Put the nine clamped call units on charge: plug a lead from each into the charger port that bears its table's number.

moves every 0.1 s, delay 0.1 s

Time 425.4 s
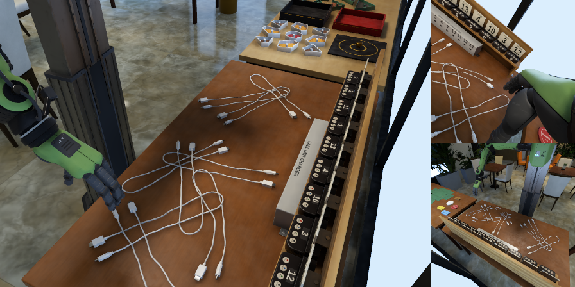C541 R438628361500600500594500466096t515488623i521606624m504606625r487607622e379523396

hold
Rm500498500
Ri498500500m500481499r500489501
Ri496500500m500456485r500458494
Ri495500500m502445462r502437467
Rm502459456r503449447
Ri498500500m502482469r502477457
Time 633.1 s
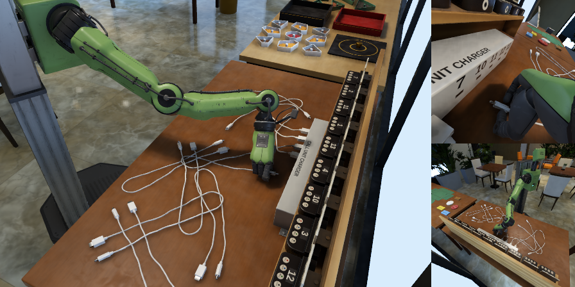C541 R539686426515599494469499405009t518529606i518564608m506544574r490540566e465639458

Ri500495500
Rt500501500i500495500
Rt500502500i500495500
Rt500501499i501497498
Rt501509495i502491494m500500498r500500497
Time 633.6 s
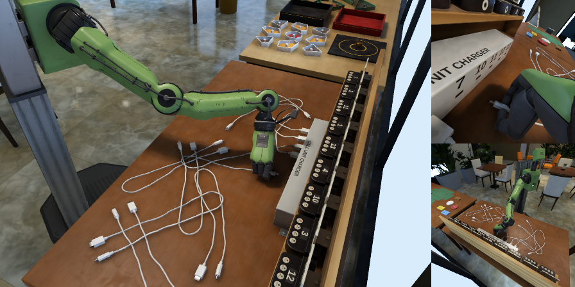C541 R539686426515599494469499405001t518534607i518557609m507544574r490540566e465639458

Rt502515491i503485490m500500497
Rt502517490i503484489m500500497r500500497
Rt502518490i503483489m500500497r500500497
Ri503483489m500500497r500500497
Rm500500497r500500497
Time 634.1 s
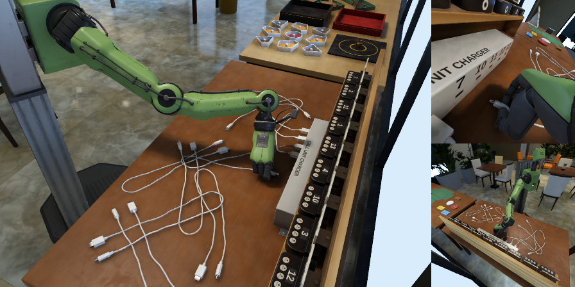C541 R539686426515599494469499405000t518535605i519555607m507544570r490540562e465639458

Rm500500497r500500497
hold
Rm500500497r500501497
hold
Rm500500497
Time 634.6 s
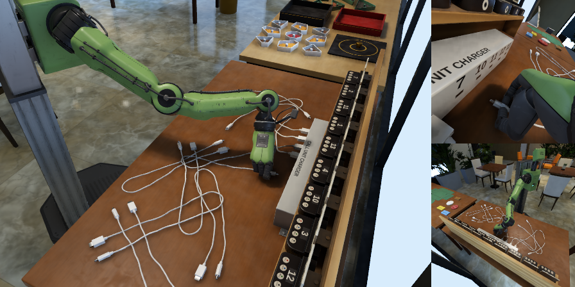C541 R539686426515599494469499405000t518535606i519555608m507544566r490541558e465639458

Rm500501498r500501499
R500495501
R501487501
R504479506500498500500r499501499
R507473515501493499500
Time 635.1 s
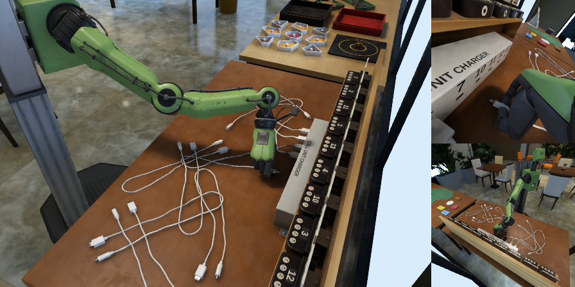C541 R540682426516599494469499405000t518535606i519555608m507545563r490542556e465638457

R512471525501488499500
R515472531501484498500
R516476533500483496500
R515479531500484496500
R511485523500488497500
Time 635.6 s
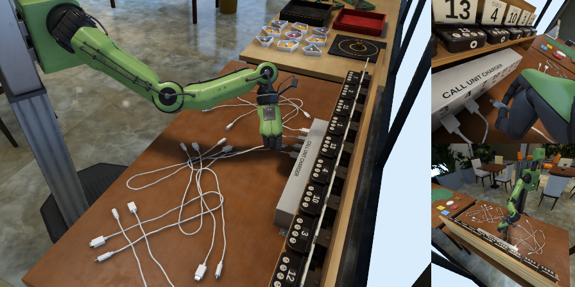C541 R547669440520598499493501400000t518535606i519555608m507545563r489543555e466638458

R506492512500494498500
hold
hold
hold
hold
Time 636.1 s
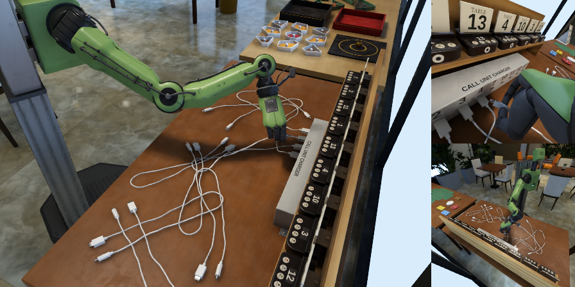C541 R549666445523597501501501400000t518535606i519555608m507545563r489543555e466639459

hold
B497500501
B486500504
B471500508
B456500509
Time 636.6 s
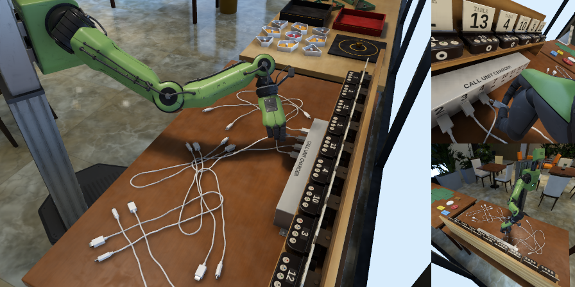C541 R549666446522597501502501400000t518535606i519555608m507545563r489543555e465638460

B447500510
B443500512
B446500513
B454500512
B468500509
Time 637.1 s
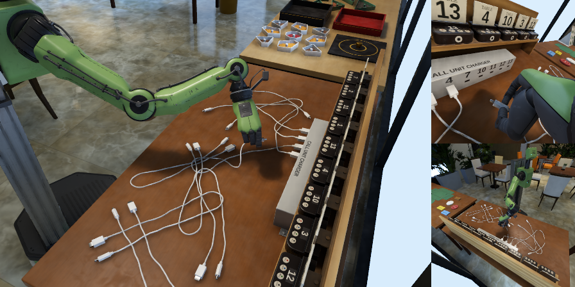C541 R529666439523597503508501400000t518535606i519555608m507545563r489543555e447639449

B484501504
hold
hold
hold
hold
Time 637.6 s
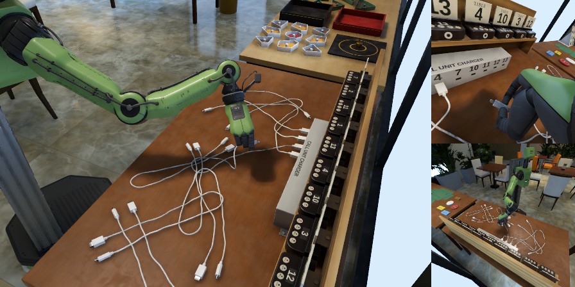C541 R525666437522597503509501400000t518535606i519555608m507545563r489543555e441638445

hold
hold
hold
hold
hold
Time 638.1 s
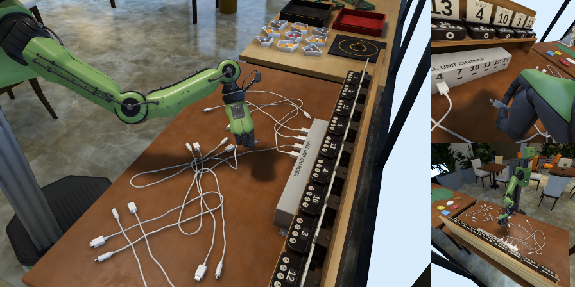C541 R525666438522597503509501400000t518535606i519555608m507545563r489543555e441639446

R501507514500493500500 B500500500
R503514527499486501500
R504518536499482501500
R505518536499482500500
R504520535499482499500
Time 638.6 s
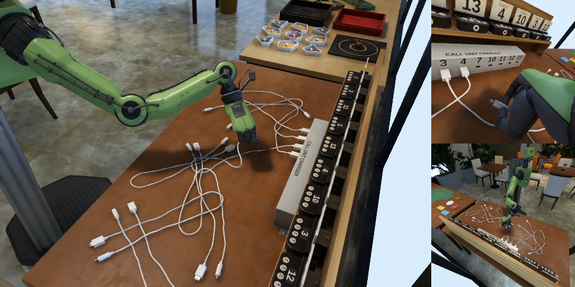C541 R526671449521598506528500404000t518535606i519555608m507545563r489543555e440643448

R504520531499483498500
R503521521499487499500
R502519512500492500500
R501512505
R501504502
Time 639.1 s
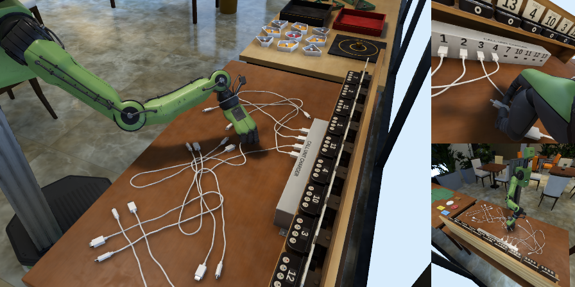C541 R527682460520598509549498413000t518535606i519555608m507545563r489543555e436650452

hold
hold
R500503500
R500506500
R499507500
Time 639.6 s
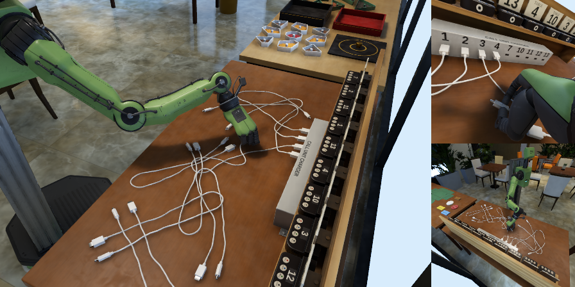C541 R528683460520597510549499413000t518535606i519555608m507545563r489543555e436650452

R500506500
hold
R500502500
hold
hold
